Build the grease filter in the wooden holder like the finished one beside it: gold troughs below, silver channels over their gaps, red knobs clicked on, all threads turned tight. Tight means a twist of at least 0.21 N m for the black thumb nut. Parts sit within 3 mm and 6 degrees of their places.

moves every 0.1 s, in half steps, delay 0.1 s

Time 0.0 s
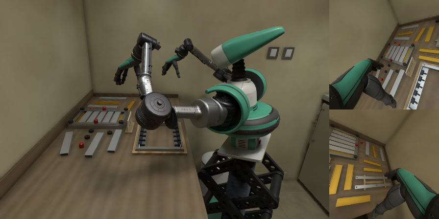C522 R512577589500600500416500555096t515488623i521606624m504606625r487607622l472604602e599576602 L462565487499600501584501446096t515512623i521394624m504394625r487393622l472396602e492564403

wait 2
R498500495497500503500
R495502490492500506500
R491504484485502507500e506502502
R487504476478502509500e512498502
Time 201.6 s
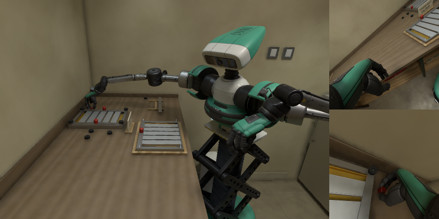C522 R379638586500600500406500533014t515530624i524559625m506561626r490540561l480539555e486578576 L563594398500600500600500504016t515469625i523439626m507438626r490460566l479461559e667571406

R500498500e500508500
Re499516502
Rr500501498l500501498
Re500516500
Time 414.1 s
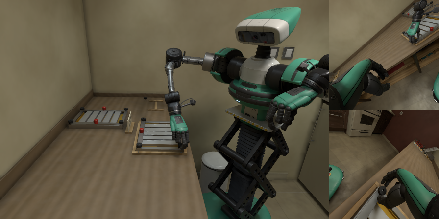C522 R521631465500600501539501408034t515523624i523571626m507571625r490540565l479539559e514551563 L590571397500600500600500504016t515469625i523439626m507438626r490460566l479461559e696537406

R500500500499412502500
R501500498499392502500
R501500498498384499500
R501500498500384500500e501516399
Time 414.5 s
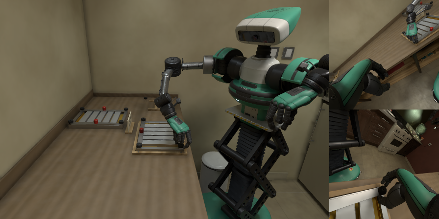C522 R521631465500600500589500455034t515523624i523571626m507571625r490540565l479539559e513560551 L590571397500600500600500504016t515469625i523438626m507438626r490460566l479461559e696537406

R500502500500384500500
R500500500501384503500e515498395
R500500500501384503500e522486400
R498500499501384504500
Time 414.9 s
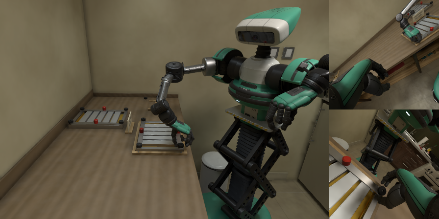C522 R522631465501600499594499534034t515523624i523571626m507571625r490540565l479539559e515560530 L590571397500600500600500504016t515469625i523439626m507438626r490460566l479461559e696537406

R497502501501384504500e524480424
R497502501501384504500
R497500501501384504500e518474455
R497498501501406503500
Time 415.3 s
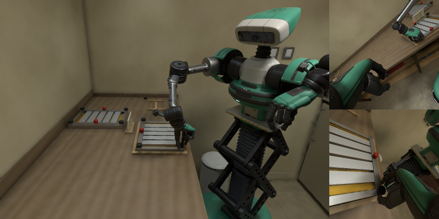C522 R522631465501600499540500592034t515523624i523571626m507571625r490540565l479539559e520557518 L590571397500600500600500504016t515469625i523438626m507438626r490460566l479461559e696537406

R497498501501448503500
hold
R497500501499498502500
hold
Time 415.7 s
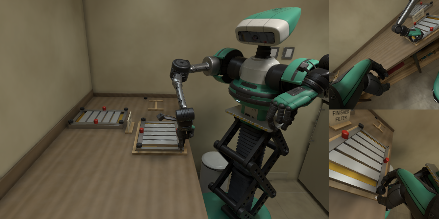C522 R521631465500600500517500598034t515523624i523571626m507571625r490540565l479539559e520555516 L590571397500600500600500504016t515469625i523439626m507438626r490460566l479461559e696537406

R500500500
Rt500504500i500495500m500495500
R500500500500504500500
R500500500500506500500t500504500i500495500m500495500
R499500502500506500500t500499500i500494500m500495500
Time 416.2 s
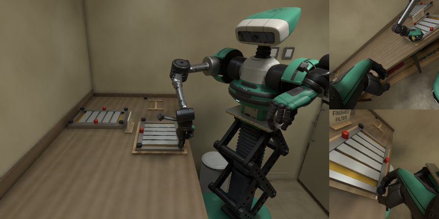C522 R521631465500600500519500598027t515525624i523567626m507567625r490540566l479539559e520555516 L590571397500600500600500504016t515469625i523439626m507438626r490460566l479461559e696537406

R499500502500524500500i500495500m500495500
R499500502500566500500i500494500m500495500e494512513
R500498500500600500500i500499500m500495500
R501498498500612500500t501503499i500498499m500498499e482516545
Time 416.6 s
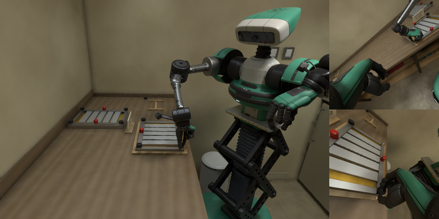C522 R521631465499600500548500588024t515524624i524562626m507563626r490540566l479539559e519557520 L590571397500600500600500504016t515469625i523439626m507438626r490460566l479461559e696537406

R500500500501614498500t501509498i499495498m499496497r500500499l500500499
R498498499501616498500t502515497i499492498m499494497r500500497l501500497e476506576
R498498499498616499500t502517496i499491497m499492496
R497496501498614499500m500493497r500500497e480496601
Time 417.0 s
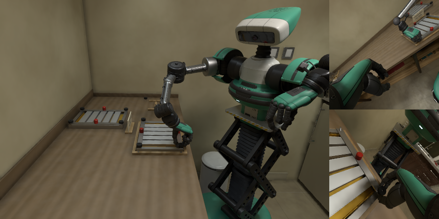C522 R521631465500600501599500515020t514527624i524562626m506561625r490540563l479539557e514559534 L590571397500600500600500504016t515469625i523439626m507438626r490460566l479461559e696537406

R499498502498614499500t503516496i498490497m500491497r500500497l501500498
R499498502500614500500l500500498e494486604
R499496502500616500500r500500497l500500498
R499498504500616500500r500500497l500500498e505464589
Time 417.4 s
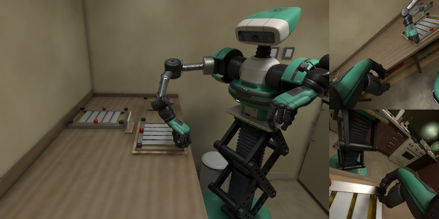C522 R521631465500600501585501447019t513527624i524561626m507561625r491540561l479539555e513557555 L590571397500600500600500504016t515469625i523439626m507438626r490460566l479461559e696537406

R501498504498604499500e507446566
R501498504497582501500t505515496i498489496r499501498l500501498
R503498503499564502500
R503498503500556500500
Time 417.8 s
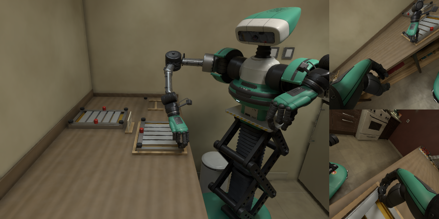C522 R521631465500600500532500405019t514528624i524562626m507562626r490540558l479540553e514547563 L590571397500600500600500504016t515469625i523439626m507438626r490460566l479461559e696537406

R505498504500554500500r500501499l500501499e504480508
R505498504500556500500e503520522
R503498503500560500500
R501498503499562502500r500501499l500501499
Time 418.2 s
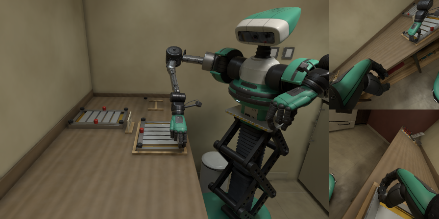C522 R521631465501600500492500400019t514527624i524562626m507561626r490541557l478541552e515548566 L590571397500600500600500504016t515469625i523438626m507438626r490460566l479461559e696537406

R503500503501574503500
R504498501502594501500e493538470
R502498501502610501500
R502498501501614503500e491534416
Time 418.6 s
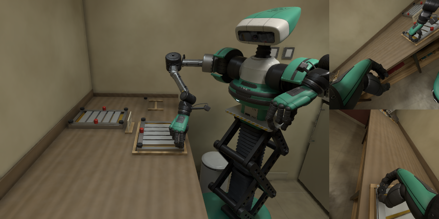C522 R521631465501600500438501422019t515527624i524562626m507561625r490542556l478542551e513556561 L590571397500600500600500504016t515469625i523439626m507438626r490460566l479461559e696537406

R504498501501616503500
R504498499502616501500e502534395
R503500499502614501500
R503500497502614501500e515526401
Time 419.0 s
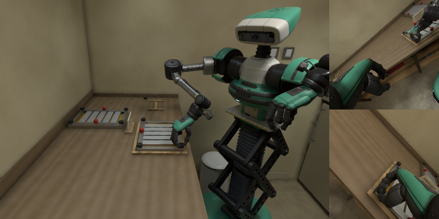C522 R521631466501600499400501492019t515527624i524562626m507561625r490542556l478542551e514563542 L590571397500600500600500504016t515469625i523439626m507438626r490460566l479461559e696537406

R503498497504586501500e513508424
R503498497504542501500
hold
R503498497500500500500
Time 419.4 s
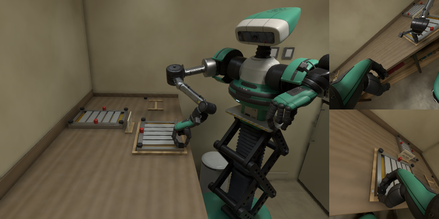C522 R521631466500600500409500541019t514527624i524561625m507561625r490542556l478542551e515565532 L590571397500600500600500504016t515469625i523439626m507438626r490460566l479461559e696537406

Rt503515496i499490497m499493497r500501500
Rt501507499i499495499m500497499
R503498497500494500500t500499500i499500500m501500500r500499500
R503498497500492500500i499501500m500501500r500499500
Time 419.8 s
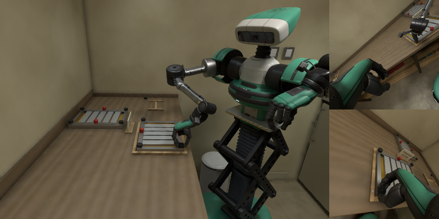C522 R521631466500600500408500540021t514526624i524562626m507562626r490543556l478542551e515564533 L590571397500600500600500504016t515469625i523439626m507438626r490460566l479461559e696537406

R501500496500492500500t500498500i500501500m500501500
R501500496499464502500t500498500i500501500m500502500
R501498498499422502500t500496500i500503500m500503500e487466549
R501498498499392502500t501495500i500509499m500509499r500499504l500499501
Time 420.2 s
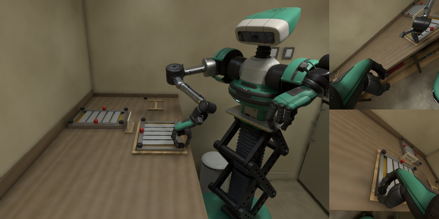C522 R521631465500600500401500515026t514524624i524565626m507565626r490542556l478542551e514562537 L590571397500600500600500504016t515469625i523438626m507438626r490460566l479461559e696537406

R502498501499382502500t501498500i500508499m500509499l501498505e489456593
R501498503499382502500i500505499m500506499r500499507l500498504
R501496503500382500500i500501500m500501500l501498506e503464601
R500498500500382500500r500500504
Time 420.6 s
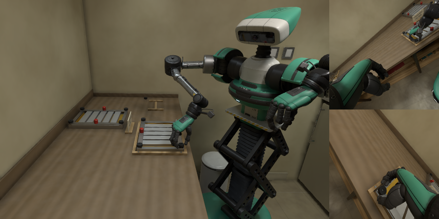C522 R521631465500600501430501429035t515522624i524572625m506572625r490540563l478539557e513554557 L590571397500600500600500504016t515469625i523439626m507438626r490460566l479461559e696537406

R502500501498384499500l501499504e510458563
R500500500498400499500r500500502e507444523
R498496499497426501500l500500501
R498498499498444499500
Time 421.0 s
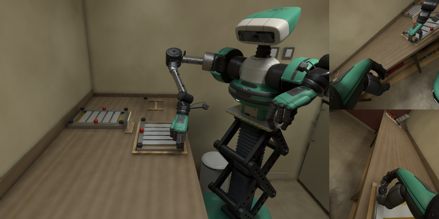C522 R522631465500600501482501402035t515522624i524572625m506572625r490540565l479539559e514544563 L590571397500600500600500504016t515469625i523439626m507438626r490460566l479461559e696537406

R498500499498450499500r500500501
R496498499499452502500e499486489
R496498499499450502500e497534509
R499500502500444500500e495572520
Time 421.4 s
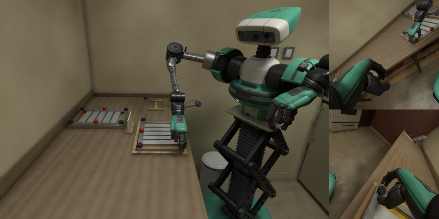C522 R521631465499600500517501401035t515522624i524572625m506572625r490540566l479539559e514542562 L590571397500600500600500504016t515469625i523439626m507438626r490460566l479461559e696537406

R499500502500440500500e496578511
R499500502500438500500e498572499
R498500499500420500500
R500500500500398500500
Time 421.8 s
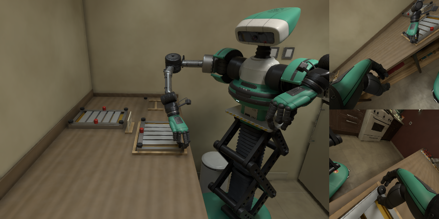C522 R521631465499600501560501420035t515522624i524572625m506572625r490540566l479539559e514557561 L590571397500600500600500504016t515469625i523439626m507438626r490460566l479461559e696537406

R503500499498386499500
R501500498498382499500
R501500498499382502500e506510390
R500502500501382503500
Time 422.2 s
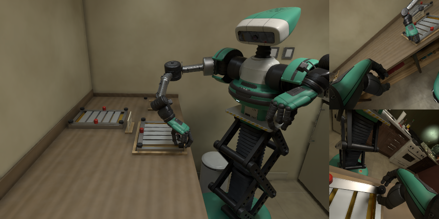C522 R521631465501600499599499489035t515522624i524572625m506572625r490540566l479539559e514562542 L590571397500600500600500504016t515469625i523439626m507438626r490460566l479461559e696537406

R500500500501382504500e518484392
R500502500501384503500
R497498501501418503500
R497500501501464503500
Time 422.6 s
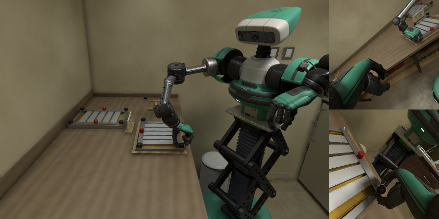C522 R522631465502600500581499559035t515522624i524572625m506572625r490540566l479539559e517561525 L590571397500600500600500504016t515469625i523439626m507438626r490460566l479461559e696537406

hold
R497500501501498503500
R500500500
Rt500501500i500499500m500499500
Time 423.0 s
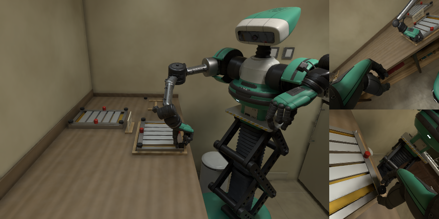C522 R521631465500600500578500562035t515522624i524572625m506572625r490540566l479539559e518561524 L590571397500600500600500504016t515469625i523439626m507438626r490460566l479461559e696537406

R500500500500502500500t500504500i500496500m500495500
R499500502500504500500e498492499
R499500502500506500500t500504500i500496500m500495500
R500498500499508502500t500504500i500495500m500495500
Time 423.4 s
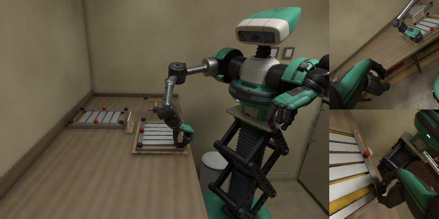C522 R521631465500600500580500561027t515526624i524568625m506567625r490540566l479539559e517560524 L590571397500600500600500504016t515469625i523438626m507438626r490460566l479461559e696537406

R500498500500538500500m500495500
R500498500500578500500t500503500i500495500m500498500
R497500501500602500500t500499500i500499500e479504579
R497500501500608500500t501506499i499497499m500497499r500500499
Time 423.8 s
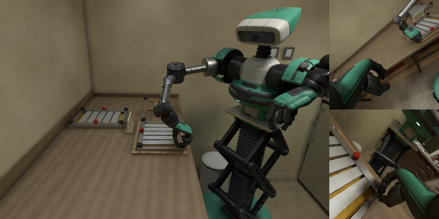C522 R521631465499600500598501519022t514527624i524565626m506564626r490540566l479539559e515561534 L590571397500600500600500504016t515469625i523439626m507438626r490460566l479461559e696537406

R497498501498608499500t502513496i499494498m499493497r500500497l500501498e486496597
R500498500499608497500t503519494i499491497m499490496l501500497
R500498500499608497500r500500497l501501497e498484597
R500498500498608499500i498491497m500490496r500500497l501501497
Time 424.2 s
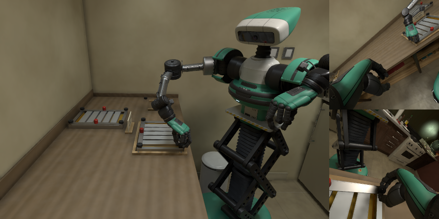C522 R521632465500600501579501438019t515529624i524564625m506563625r490540563l479539556e513559553 L590571397500600500600500504016t515469625i523438626m507438626r490460566l479461559e696537406

R502496501498598499500m500491497
R503496499498588499500t502517495r500500497l500500498e506464549
R501498498500580500500r500500497l500500498e504444525
R503498499500572500500
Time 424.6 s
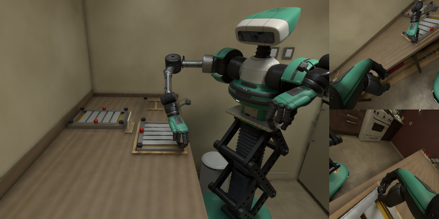C522 R521632465499600501534501406019t515529624i523564625m506562625r491540560l479540554e514551564 L590571397500600500600500504016t515469625i523439626m507438626r490460566l479461559e696537406

R503498499501564498500i499491498r499501497l500501498e503474510
R504498499501560498500e504514520
R503498499498546499500
R501498498497524501500i499492498r500501499l500501499
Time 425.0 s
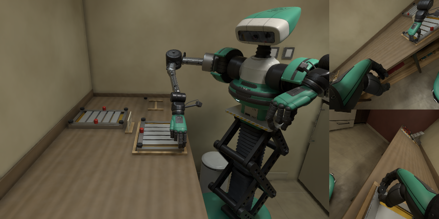C522 R521631465500600500494500400019t514528624i523563625m506562625r490541557l479541552e515551567 L590571397500600500600500504016t515469625i523439626m507438626r490460566l479461559e696537406

R501498498500508500500
hold
Rr500501499l500500499
R503498499502522501500t504526491i499489496m500489495e502528507
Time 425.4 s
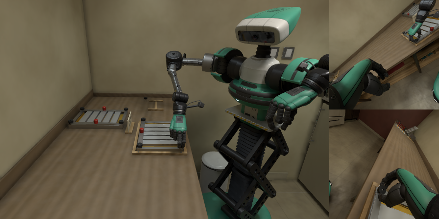C522 R521631465500600500489500401019t514528624i523563625m506562625r490542556l478542551e515551568 L590571397500600500600500504016t515469625i523439626m507438626r490460566l479461559e696537406

R502498501502558501500t505528490i498488496m500488495r500501499
R499498502502586501500t505529489i498486495m499486494
R500498500500598500500
R500498500500580500500
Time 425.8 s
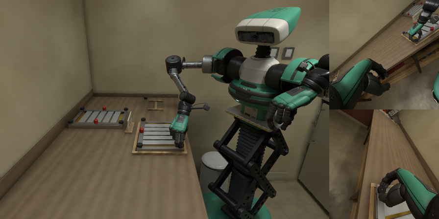C522 R521631466500600500443500418018t514529624i524563625m506562625r490543556l478542551e515560566 L590571397500600500600500504016t515469625i523439626m507438626r490460566l479461559e696537406

R500498500499542502500
hold
R498498499502502501500
hold
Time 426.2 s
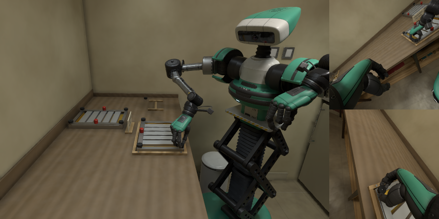C522 R521631466500600499429499430018t514530624i524563625m505562625r490543556l478542551e515562563 L590571397500600500600500504016t515469625i523439626m507438626r490460566l479461559e696537406

hold
R500498500500540500500
R500498500501578498500e495522435
R500500500501598498500
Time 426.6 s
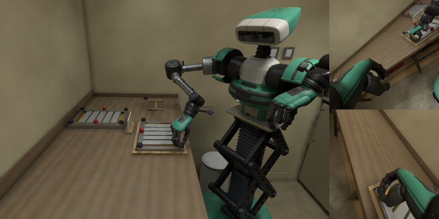C522 R521631466500600499413500450018t514529624i524563625m505562625r490543556l478542551e514565557 L590571397500600500600500504016t515469625i523438626m507438626r490460566l479461559e696537406

R500498500502594501500t506528489e503528412
R502498501502562501500
hold
Rt509528489m500485493
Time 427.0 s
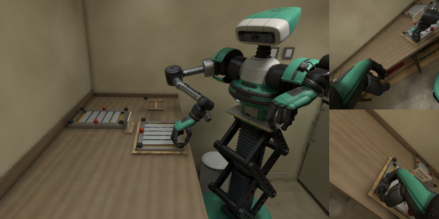C522 R522631465500600499400500492019t512529624i524563625m505563626r490543556l478542551e514569546 L590571397500600500600500504016t515469625i523439626m507438626r490460566l479461559e696537406

hold
hold
hold
R500500500500536500500
R500500500500566500500t509529489e509516444
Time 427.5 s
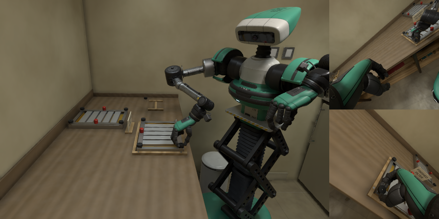C522 R522631466500600500400500493019t513529624i524563625m506563626r490543556l478542551e515570544 L590571397500600500600500504016t515469625i523439626m507438626r490460566l479461559e696537406

R500500500503554499500
R499498502503522499500
hold
Rt511529489m499483492
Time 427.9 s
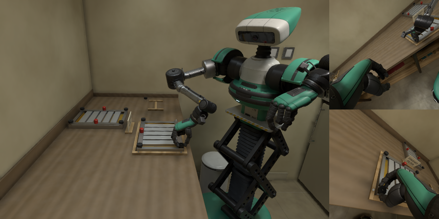C522 R522631465500600500403500523018t513529624i524561625m506564626r490543556l478542551e516571538 L590571397500600500600500504016t515469625i523439626m507438626r490460566l479461559e696537406

Rt508522493i498491497m499487495
R501500503500500500500t503508498i499497499m500496498
R499500502500498500500t499500500i500501500m500501500
R501500503500496500500t500499500i500501500m500502500
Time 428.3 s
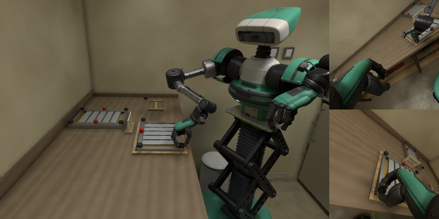C522 R522631465500600500403500523019t513529624i525562625m506564626r490543556l478542551e516571538 L590571397500600500600500504016t515469625i523439626m507438626r490460566l479461559e696537406

R501498504500486500500t500498500i500502500m500502500
R501500504500448500500t500498500i500502500m500502500e490476541
R501500503500408500500t500495500i499505500m500505500r500499502l500499501
R501498503499384502500t501494500i499507500m500505500r500497503e489454600
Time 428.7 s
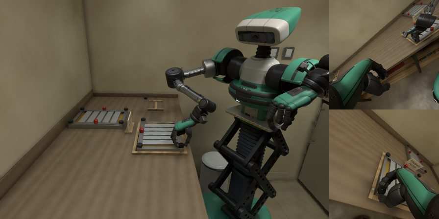C522 R521631466500600501400500499025t512526624i525565625m506567626r490543556l478542551e514567546 L590571397500600500600500504016t515469625i523439626m507438626r490460566l479461559e696537406

R501498503497378501500t502496500r500498506l500499504
R502498501498378499500t502499500r500499504l501499503e506462606
R502498501498382499500r500500503l501499506
R503496499497394501500t501501500r500500502e508454551
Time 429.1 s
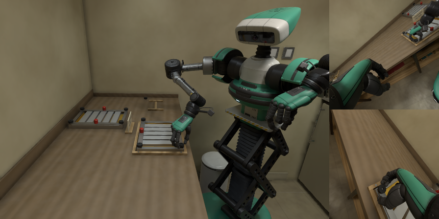C522 R522632466500600501434501425035t514522624i524571625m506571626r490540561l478540554e515559565 L590571397500600500600500504016t515469625i523439626m507438626r490460566l479461559e696537406

R500496500497410501500r500500502l500499504
R500496500498420499500r500500502l500500502
R500498500498426499500r500500502
R499498497496432499500r500500502l501500501
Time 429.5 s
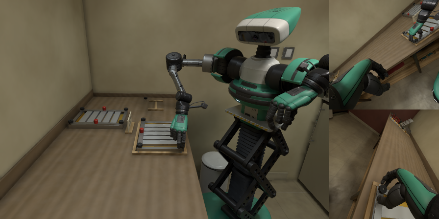C522 R522632466500600501492501400034t515522624i524572625m506572626r490540563l478539559e515551568 L590571397500600500600500504016t515469625i523439626m507438626r490460566l479461559e696537406

R497498497498436499500r500500502e497508490
R497498497498432499500e499548491
R500498500500418500500e501578485
R499498502498408499500
